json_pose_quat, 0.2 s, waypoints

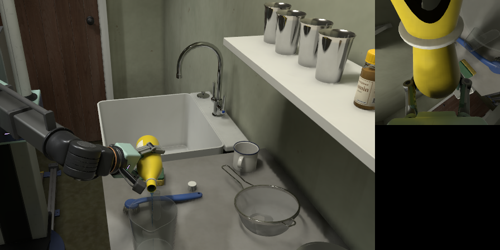R 619 557 200, -47 76 -45, 0 -50 -86, 64. Base. Camera 1453 413 770, -84 24 -48, 27 96 2
{"arm": {"position": [0.619, 0.557, 0.200], "rotation": [0.483, -0.841, -0.122, 0.209], "gripper": 0.064}, "base": [0.000, 0.000, 0.000]}

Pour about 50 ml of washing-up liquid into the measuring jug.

{"arm": {"position": [0.619, 0.558, 0.201], "gripper": 0.059}}
